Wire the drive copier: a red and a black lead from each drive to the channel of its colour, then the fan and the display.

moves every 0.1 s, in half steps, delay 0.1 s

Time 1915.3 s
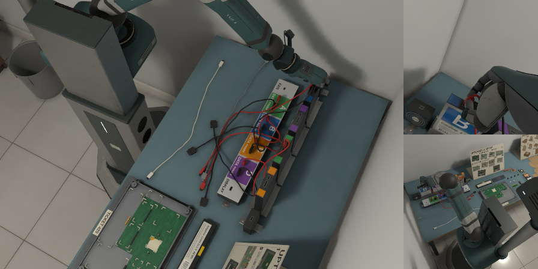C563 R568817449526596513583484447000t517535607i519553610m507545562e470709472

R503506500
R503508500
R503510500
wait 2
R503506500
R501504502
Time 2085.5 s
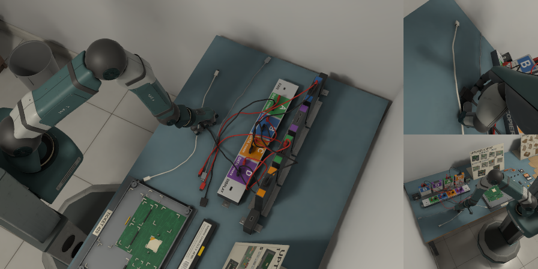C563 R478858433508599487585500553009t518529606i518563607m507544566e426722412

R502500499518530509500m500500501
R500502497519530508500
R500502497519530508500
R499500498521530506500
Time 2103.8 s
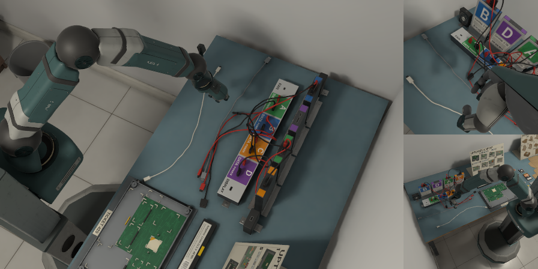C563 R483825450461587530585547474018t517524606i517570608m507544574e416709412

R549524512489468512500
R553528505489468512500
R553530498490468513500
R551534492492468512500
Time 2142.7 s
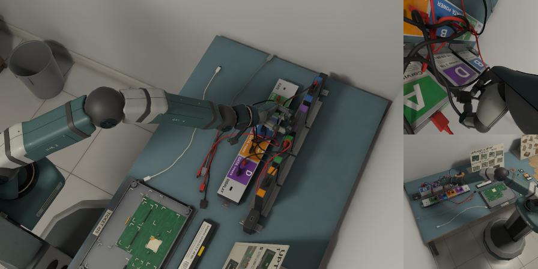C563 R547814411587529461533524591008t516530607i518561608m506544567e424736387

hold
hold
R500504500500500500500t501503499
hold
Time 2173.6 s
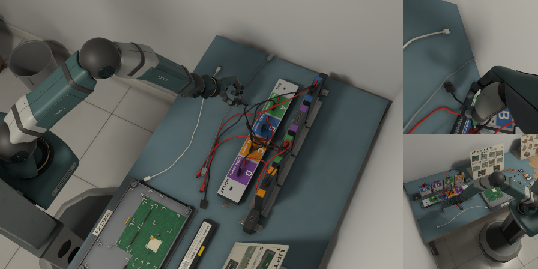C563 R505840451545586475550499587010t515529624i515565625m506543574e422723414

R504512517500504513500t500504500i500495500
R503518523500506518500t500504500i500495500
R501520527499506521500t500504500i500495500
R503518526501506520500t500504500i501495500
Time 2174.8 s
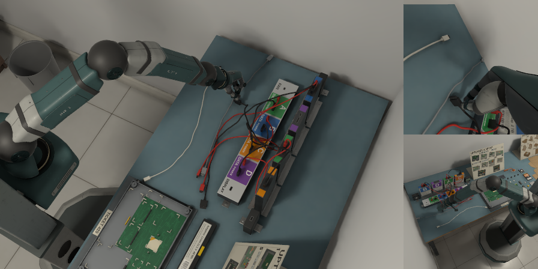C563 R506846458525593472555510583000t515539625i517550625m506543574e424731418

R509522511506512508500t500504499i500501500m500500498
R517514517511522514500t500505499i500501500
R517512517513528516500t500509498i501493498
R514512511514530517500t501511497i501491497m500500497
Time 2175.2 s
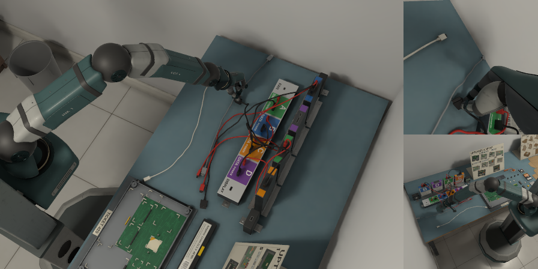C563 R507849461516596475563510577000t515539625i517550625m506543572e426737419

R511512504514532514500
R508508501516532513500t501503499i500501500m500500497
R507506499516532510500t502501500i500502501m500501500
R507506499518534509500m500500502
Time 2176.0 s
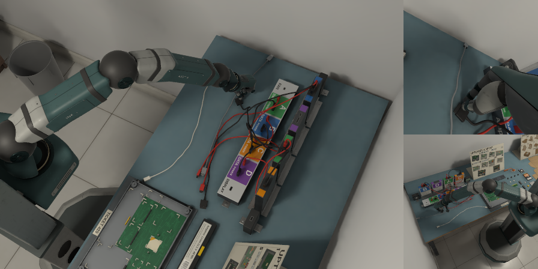C563 R510852462492600498590509542000t513540625i517551625m506543572e429741418

R506506498519534508500t503509497i501493497m500500497
R505504496518532506500t503506499i501495499
R505504496519532505500t502508498i501494498m500500497
R505504496521532501500t502505498i501496499m500500497
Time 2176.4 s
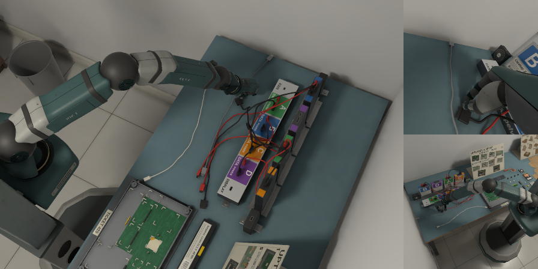C563 R511852463487598514597510520000t513541625i517551625m506543570e429741417

R503504495523532500500i501496499
R503500495524530498500t502503499i501496499m500500499
R503500495524530498500t502504499m500500501
R502502496522526498500
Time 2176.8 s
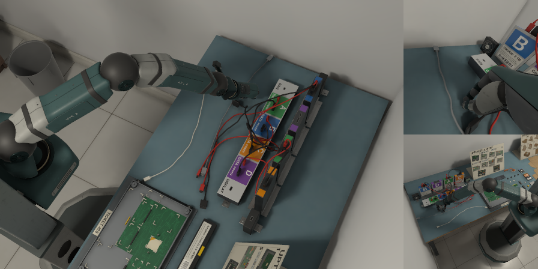C563 R512852462493594533600508498000t513541624i518551626m506544567e429740416

R500500497514516499500t502504498i500497499
hold
Ri500498499
Ri500498499
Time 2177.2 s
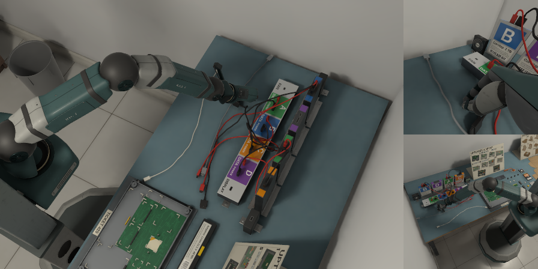C563 R513852462498591541599508489000t513540624i518550625m506544568e429740416

R500498500
R500486497t501501499i500504501m500500501
R501472494t501494500i499511502m500500504
R501464489500502500500t501489500i498518502m500500506
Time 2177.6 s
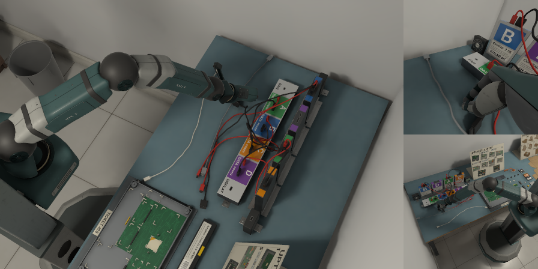C563 R513850462498591541599508489000t513538624i518549625m506544569e429738415

R501466486t501490500i498518502
R500480490i499510499
R499492496t500498500i499503499
hold
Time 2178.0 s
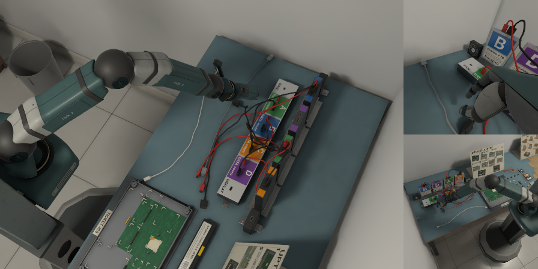C563 R513845460498591541599508488011t514528624i516566627m506544574e428733414

R500500500t500501500
R500498500498498501500t501500500
R498490501494494499500
R498484501490488500500
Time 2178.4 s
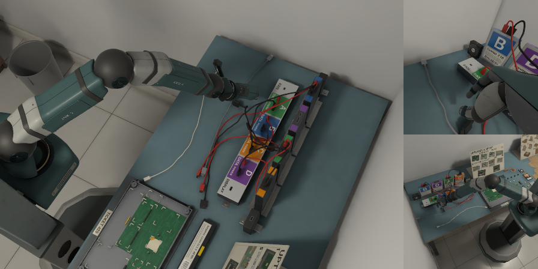C563 R513844460497592539599508490010t515529624i515565626m506544574e427733414

R497488503484480500500
R495496504479474499500t500501500
R495502504477470498500
R495502504477470500500
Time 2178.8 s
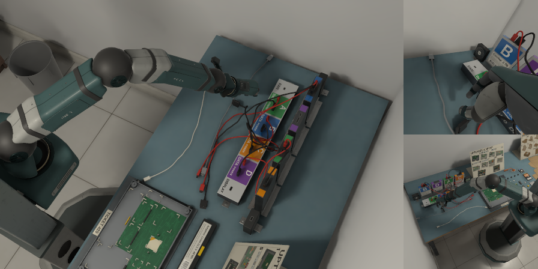C563 R512843460492596525600507506010t515529624i515565626m506544574e427733414

R495502504477470500500
R493502503479468499500
R493502503479468499500
R493504503480468501500
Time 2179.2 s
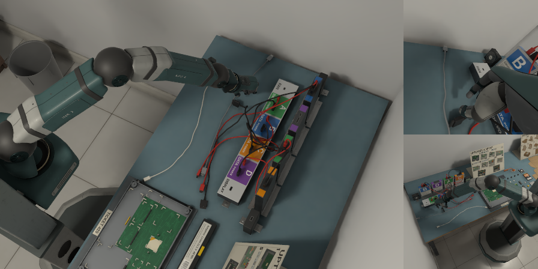C563 R510843460488599507596509528010t515529624i515565626m506544574e427734415

R494504502480468501500
R494504502480468501500
R493502503482468500500
R493504503482468500500
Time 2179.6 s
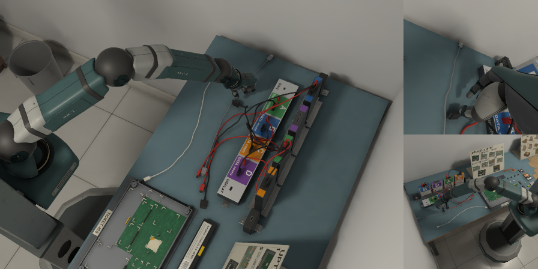C563 R509844459489599490586515548010t515529624i515565626m506544574e427736417

R493504503481466502500
R491504502481466502500
R491504502483466501500
R491504502484468500500
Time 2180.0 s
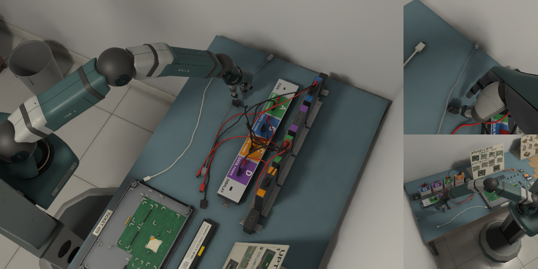C563 R507845459493596474572523566010t515529624i515565626m506544574e427738418

R491504502484468503500
R491504502484466503500
R491506502484464503500
R491504502486468501500
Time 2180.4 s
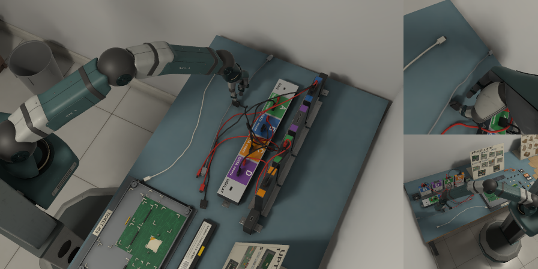C563 R506846459499592462553533578010t515529624i515565626m506544574e427740420

R496502501493480501500
R497500500
hold
R500500500
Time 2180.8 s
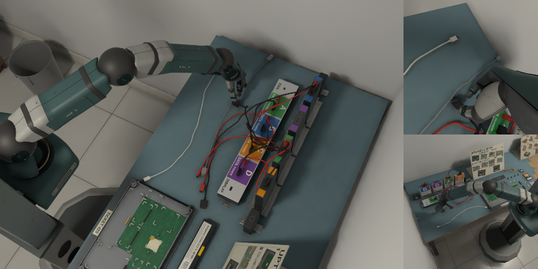C563 R505846459503591459546536581010t515529624i515565626m506544574e427741420

R500502500
R501512494502500499500
R498524488502502496500
R499530486
R500528487
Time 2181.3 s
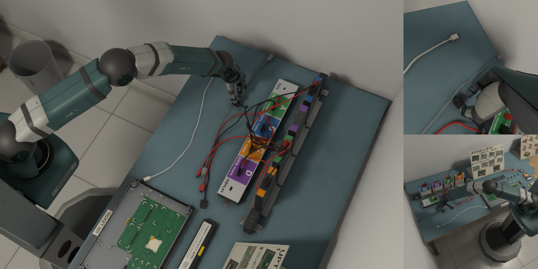C563 R505850457504591459547534581010t515529624i515565626m506544574e428742420

R501518492
hold
R499506496500500500500i499501500
hold
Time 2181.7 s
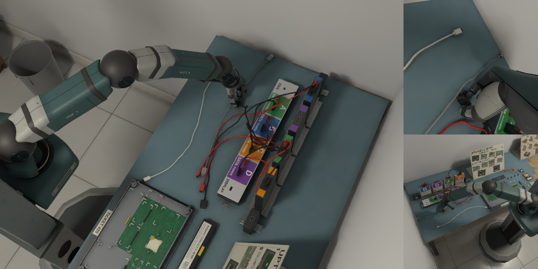C563 R505852457504591459547534581009t515529624i515564626m506544574e428743420

hold
Rt500504500i501496500
hold
Rt500504500
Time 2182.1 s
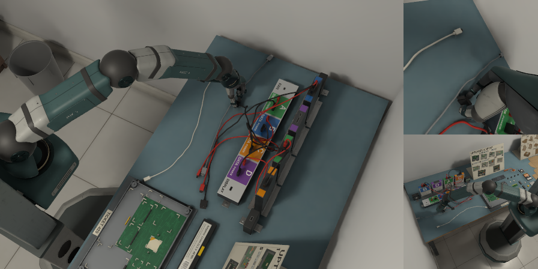C563 R505852456505591459547534581005t515532624i516561626m506544574e428743420

Rt500504500i500497500
Ri500497500
Rt500503500
Rt500504500i501497500
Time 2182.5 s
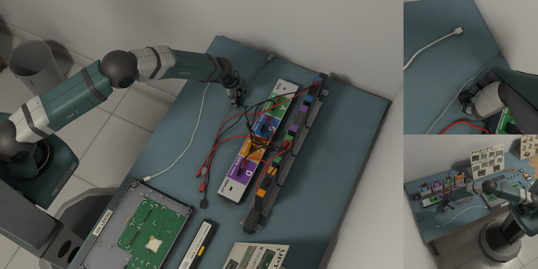C563 R505853456504591459547534581000t515535624i516557625m506544574e428743419

Rt500499500i501497500
Rt500502499i500498499m500500499
Rt500506498i500494498m500500497
Rt501511496i501492496
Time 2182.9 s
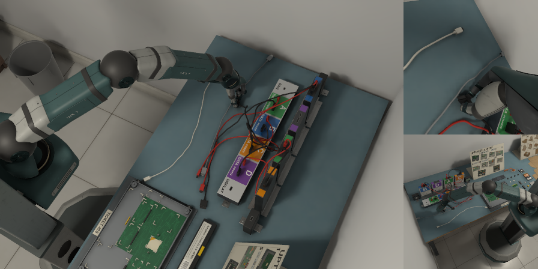C563 R505853456504591459547534581000t515535624i516555625m506544573e428743419

Rt501509498i501493498m500500497
Rt501505499i501496499m500500497
Rt500503499m500500497
Rm500500497
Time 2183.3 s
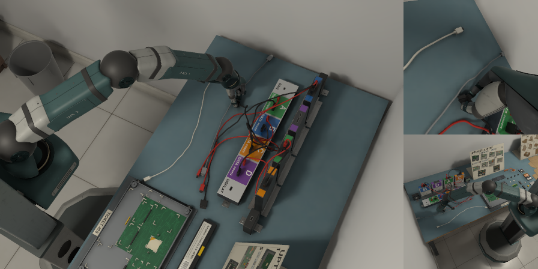C563 R505853456504591459547534581000t515536624i516556625m506544570e428743419

Rm500500497
Ri500497499
hold
hold
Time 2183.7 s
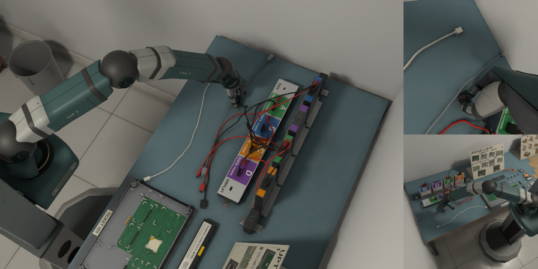C563 R505853456504591459547534581000t515536624i516555625m506544567e428743419

R503500500506514501500
R503500500511528501500
R502498499513532500500
R502498499514532499500
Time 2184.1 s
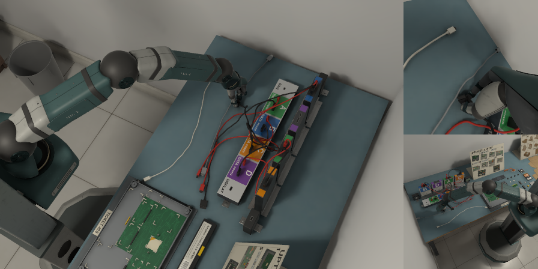C563 R505853456498594465559529575000t515536624i516555625m506544567e429742419

R502500499516534500500
R500500497516534500500
R500500497516532500500
R500500497516532500500
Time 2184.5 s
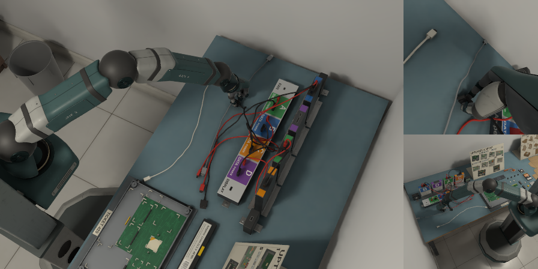C563 R505853456491597478576521561000t515536624i516555625m506544567e428740417

R500500497517532499500
R500500497519530498500t502504499
R499500496519530498500
R499500496520530496500
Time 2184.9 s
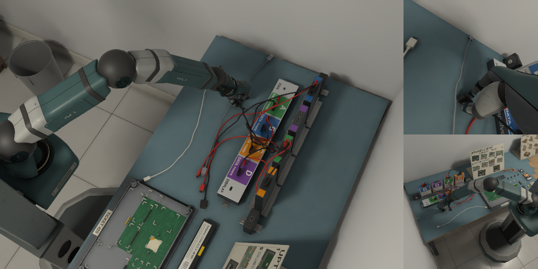C563 R505853456489599493589513544000t515536624i516555625m506544567e428737416

R499502496520530496500
R499502496520530496500
R499502496522528498500
R499502496522528498500
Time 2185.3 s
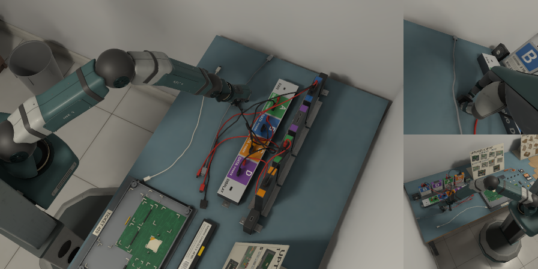C563 R505853456491599511597506525000t516536624i516555625m506544567e428735415

R497502497522528498500
R497502497523528497500
R497502497523528497500
R497502497524526498500
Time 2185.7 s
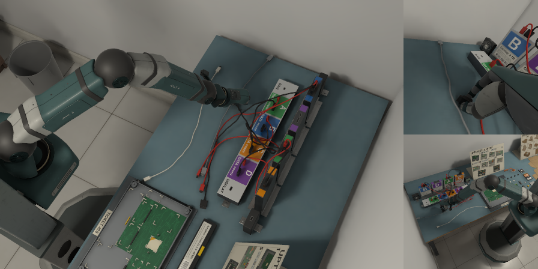C563 R505853456497596529600501505000t516536624i516555625m506544567e428734414

R497502497526526497500
R496504495526526497500
R496504498526524494500
R496504498526522494500
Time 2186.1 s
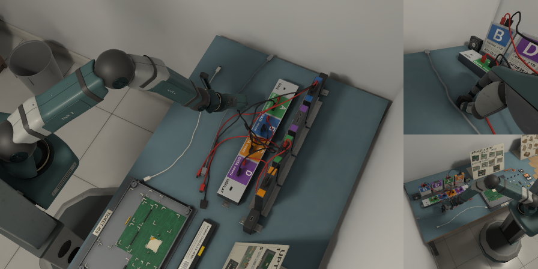C563 R504853456507588546599500486000t516536624i516555625m506544567e428734414

R496504498527522496500t501505499i501495498
R496504498529522494500t501506499i501494498m500500499
R496504498529520492500t501507498i501493497m500501498
R495506497530518489500t501508498i501492498m500500497
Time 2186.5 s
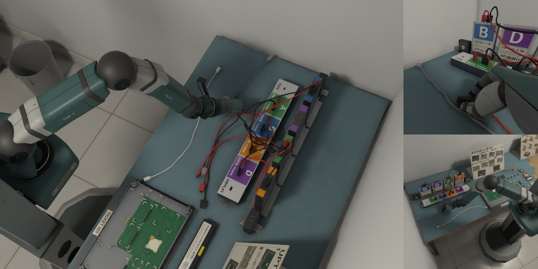C563 R504853456519576562596500471000t516536624i516555625m506544566e429737414

R496506498530516489500t501509497i501491497m500500497
R496506498528514490500m500500498
R497506500519508495500
Rm500501499
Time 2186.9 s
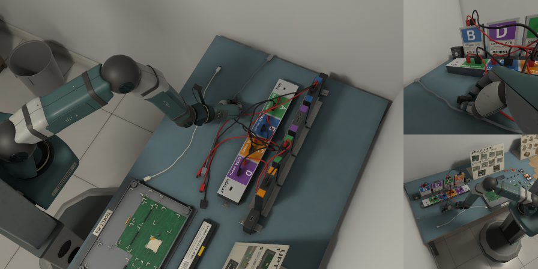C563 R504853456530562572592500461000t516537624i516555625m506545563e430741415

hold
R500502500500500500500
R501500502497498500500t502510497i502489496
R503488503487494503500t502513495i503486494
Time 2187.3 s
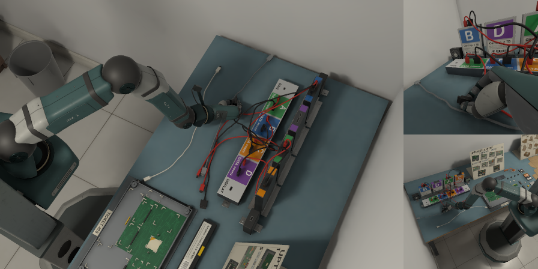C563 R504853456530562572592500461000t516537624i516555625m506545563e430742415

R504474505475488507500
R504476502470482504500t501509497i501490496
R504486502468480498500t501507498i500492497
R507494502469478497500t501505499i500494498
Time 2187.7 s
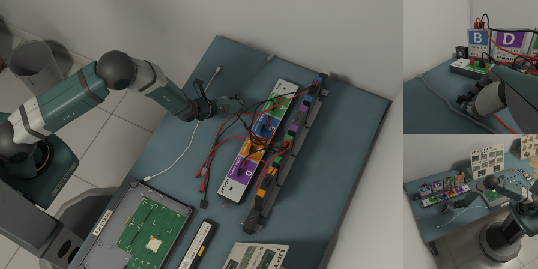C563 R504850456521576561596495473000t516537624i516555625m506545563e428735414

R508494504469478497500
R504496502469476497500i501494498
R504496502471476496500m500500501
R505496503471476496500
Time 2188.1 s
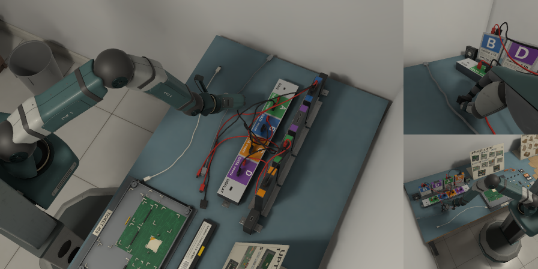C563 R505850456514588546599488491000t516536624i516555625m506545563e427733414

R505496503471476496500
R504496505471474496500
R504498505472474497500
R504498505473474496500
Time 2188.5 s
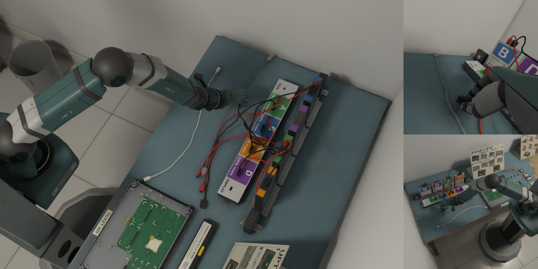C563 R506849457510595528598486513000t516536624i516555625m506545564e427732414

R504498505473474496500
R504498505473474496500
R504498502475474497500
R504498502473472499500
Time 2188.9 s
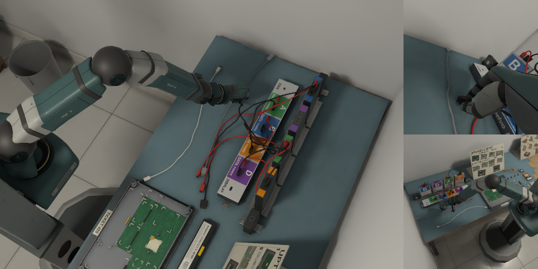C563 R507849457509599511593488534000t516536624i516555625m506545564e427732415

R503498503475472497500
R503498503475472497500
R503498503475470497500
R503498503475470497500
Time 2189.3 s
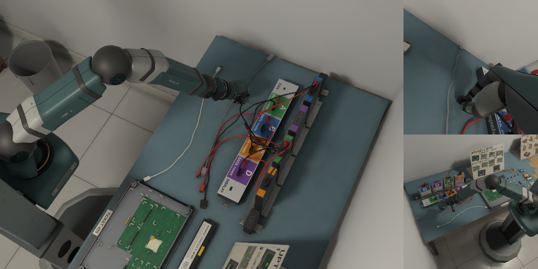C563 R507849456511599493583495555000t516536624i516555625m506545564e426732416

R503500503477472498500
R503500503487484497500
hold
R500500500500500500500
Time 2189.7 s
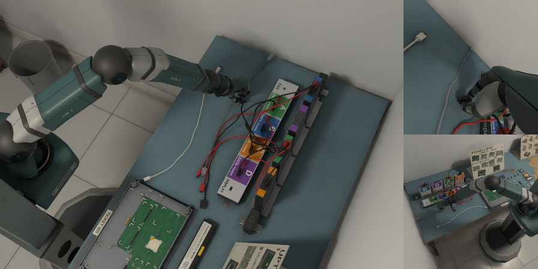C563 R508849457514598485575500566000t516536624i516555625m506545564e426733416

hold
R500500500501502502500
R502500499508512504500
R502502496517524505500
R502502496521530506500
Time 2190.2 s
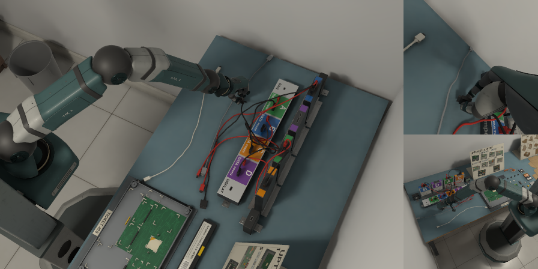C563 R508849457511599488579499561000t516536624i516555625m506545564e427733416

R502502496522530508500
R501504494520530509500
R501504494522530508500
R502504496522530508500
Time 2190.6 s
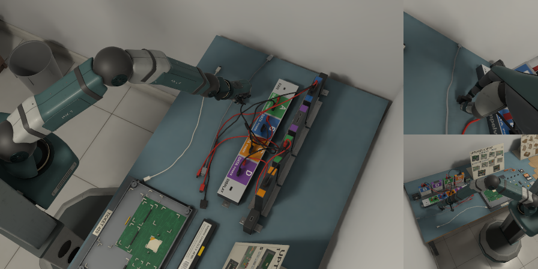C563 R508850456504600502591496542000t516536624i516555625m506545564e427733415

R502504496522530508500
R501504494521528506500
R501504494521528506500
R501504494522530508500
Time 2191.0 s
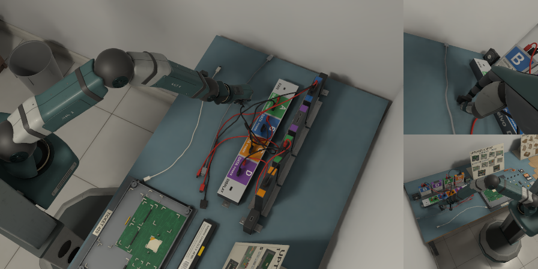C563 R508850456501598518598496520000t516536624i516555625m506545564e428734414

R499504496523530507500
R499504496524528504500
R498506494523526502500
R498506494526526500500
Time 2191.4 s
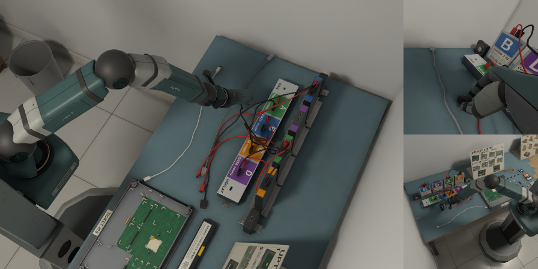C563 R508851456502594534600499499000t516536624i516555625m506545564e428734413

R498506494527526496500
R498508494529524494500
R498508494529524494500
R496508495529522494500
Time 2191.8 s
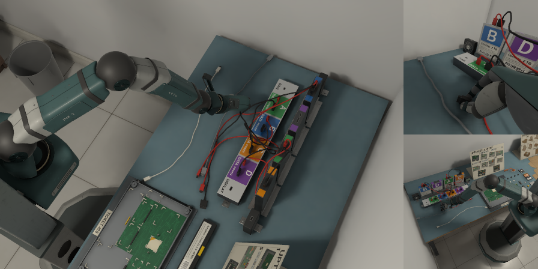C563 R508852455512585551598498480000t516536624i516555625m506545564e429736413

R496508495529520494500
R497508497531520490500
R497508497531518488500
R495508497531516488500t501507498
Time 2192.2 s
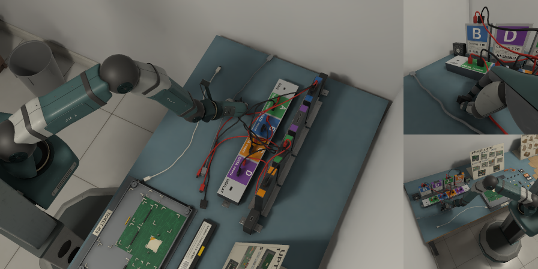C563 R508853455525570566594499465000t516536624i516555625m506545564e431741413

R495508497530514489500t500509497i501492497
R496508498519508492500t501510497i502490497m500500499
Rt501511496i502489496
R500504500t501512496i502487495
